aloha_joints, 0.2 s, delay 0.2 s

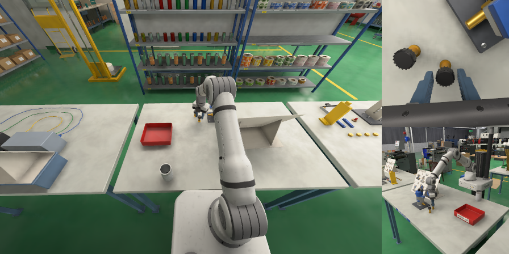R joints -7 56 73 0 51 -143, 719 80 915, 0 1 -100, -50 -86 0, 39. Torso joints 575. Base. Head 0 49. Camera 2 150 1604, 66 0 -75, 0 -100 0
[-0.119, 0.970, 1.275, 0.008, 0.898, -2.499, 0.35, 0.575, 0.000, 0.000, 0.000, -0.002, 0.848]

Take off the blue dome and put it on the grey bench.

[-0.121, 0.933, 1.285, -0.004, 0.918, -2.489, 0.35, 0.575, 0.000, 0.000, -0.001, -0.002, 0.848]
